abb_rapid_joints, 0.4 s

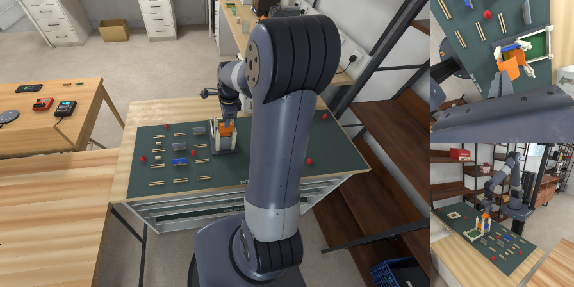R joints 3 30 90 0 59 -86, 496 -25 197, 1 -1 -100, 99 -12 1, 3. Torso joints 530. Base. Camera 13 136 747, 58 -14 -80, -23 -97 0
MoveAbsJ [3.2,30.2,89.8,-0.3,59.2,-86.2], vmax, fine, tool0;
g_MoveTo 2.8;
Set_torso [530.1];
Set_base [0.0,0.0,0.0];

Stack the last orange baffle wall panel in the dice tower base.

MoveAbsJ [3.2,30.8,90.1,-0.3,58.2,-86.2], vmax, fine, tool0;
g_MoveTo 0.0;
Set_base [0.0,0.2,0.0];
